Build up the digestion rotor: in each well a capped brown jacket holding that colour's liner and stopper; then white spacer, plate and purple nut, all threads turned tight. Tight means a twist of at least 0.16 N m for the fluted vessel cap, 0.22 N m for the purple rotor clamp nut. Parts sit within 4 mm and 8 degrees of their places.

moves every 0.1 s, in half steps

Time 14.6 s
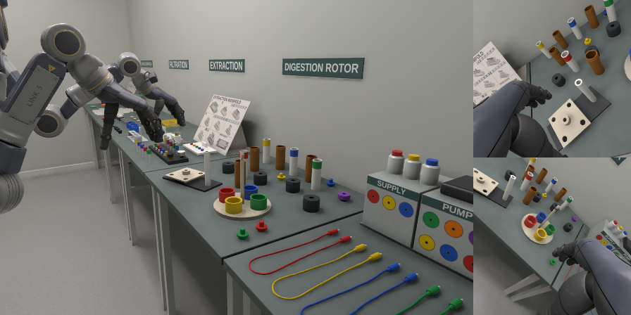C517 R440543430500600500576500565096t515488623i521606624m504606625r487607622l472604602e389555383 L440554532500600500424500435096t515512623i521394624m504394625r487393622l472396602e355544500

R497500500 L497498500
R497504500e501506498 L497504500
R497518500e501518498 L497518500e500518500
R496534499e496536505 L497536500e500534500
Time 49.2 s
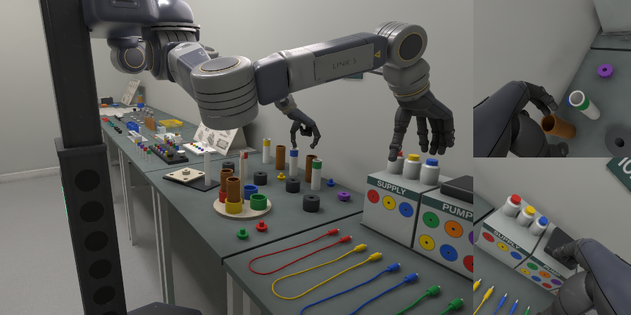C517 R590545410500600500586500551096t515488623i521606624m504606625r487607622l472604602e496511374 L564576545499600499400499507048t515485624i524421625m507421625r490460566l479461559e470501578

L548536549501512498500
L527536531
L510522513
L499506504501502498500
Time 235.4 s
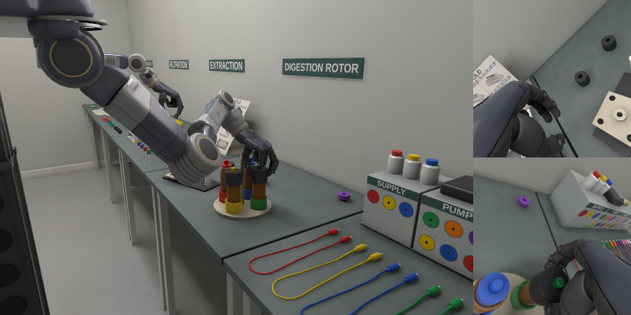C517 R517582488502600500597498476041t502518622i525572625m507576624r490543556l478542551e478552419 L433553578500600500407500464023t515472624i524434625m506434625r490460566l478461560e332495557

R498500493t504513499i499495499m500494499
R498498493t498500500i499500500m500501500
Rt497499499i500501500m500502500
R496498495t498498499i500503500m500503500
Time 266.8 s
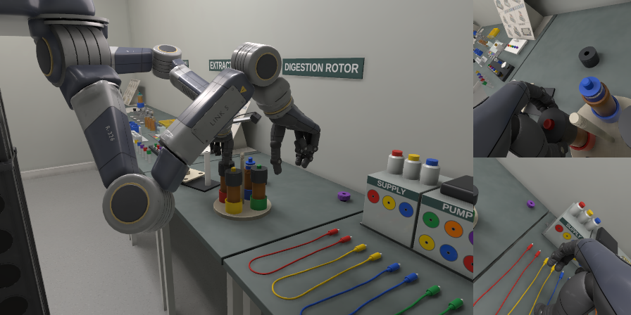C517 R529553414500600501578499563057t515510624i524583625m506583625r490540566l479539560e461555370 L492581501500600500493500400044t515483624i524424625m506423625r491460559l479461553e442499527

L496510502499608502500i499507499e465468566
Re507500498 L496510502500610500500t502482497i499508499r499499499l500499499e459464564
L497510500500610500500t501479496i499509499m500509498l500499499e453466565
L494510501500608500500t501476496i499510499m500510498r499499499e447470563
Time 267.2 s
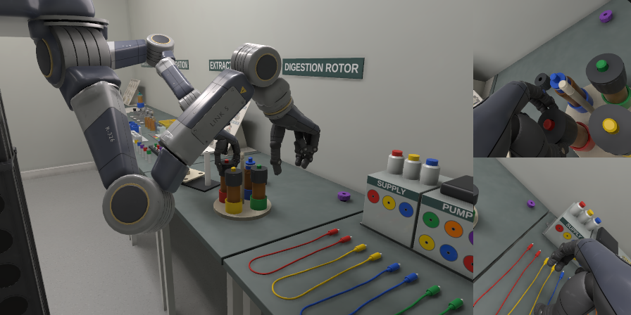C517 R529553414500600501578499563057t515510624i524583625m506583625r490540566l479539560e461555370 L492581501500600500430500429044t515484624i524425625m506424625r490459557l479459552e434491541

L496510502500608500500t501474495i499511498m500511498r500499499l500499499e445466556
L494510501500610500500t501476495m500510498e453466542
L496504502500582500500t501488498i499505499m500505499e469474524
L496498502500538500500t501500500i500499500m500499500r500501501l500501501
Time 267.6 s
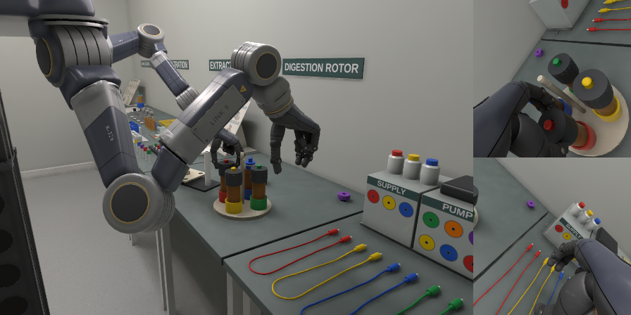C517 R529553414500600500578499563057t515510624i524583625m506583625r490540566l479539560e462555370 L492581501499600500400499503044t515484624i524425625m505424625r490458556l478458551e424483549

L496496502t500502500i500498500m500498500
Lt499502500i500497500m500497500
L496498499498478499500t499503500i500496500m500496500e497532510
L496498499498442499500t499504500i500495500m500496500r500500502l501500502
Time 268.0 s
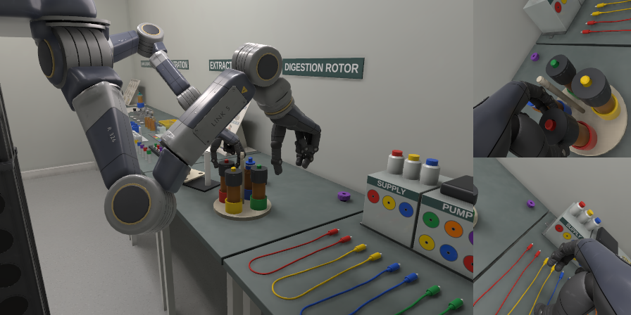C517 R529553414500600501578500563057t515510624i524583625m506583625r490540566l479539560e462555370 L492581501499600501400499505050t516487624i524422625m505421625r490459557l478459552e423484550

L497500500500416500500l501501504e534548478
L500498500501402498500t500501500m501498500r500501505l500501502e552536454
L500498500503396500500l500501505e558536436
Re508504499 L497500498502392501500
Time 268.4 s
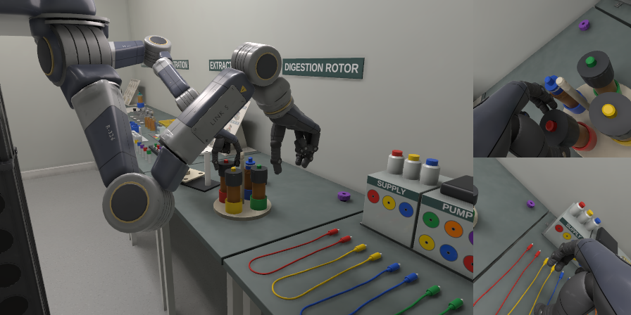C517 R529553414500600500578499563057t515510624i524583625m506583625r490540566l479539560e462555370 L492581501500600499423500436057t515490624i524418625m506418625r490460562l478461555e432494543

L497498498500392500500r500500502l501500504
L497498500500392500500r500500502e546534427
L494502501502394501500r500500502e538530426
L497498500502394501500r500500502
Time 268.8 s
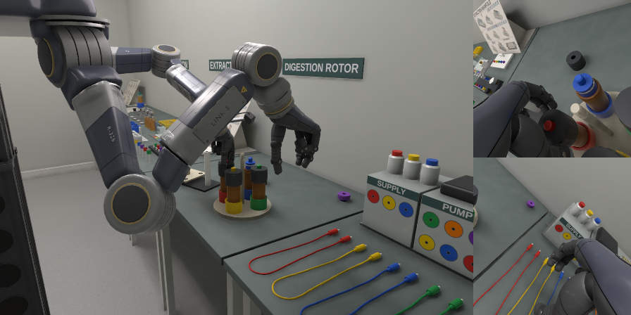C517 R529553414500600500578499563057t515510624i524583625m506583625r490540566l479539560e461555370 L492581501500600499493499400057t515490624i524418625m506417625r490460564l479461559e442501528

L498500499500394500500t500494500i500505500m500505500r500500502e525540437
L497500500500394500500
L497496500500408500500i500505500m500505500
L496498502500448500500t500496500i500504500m500504500e507512470
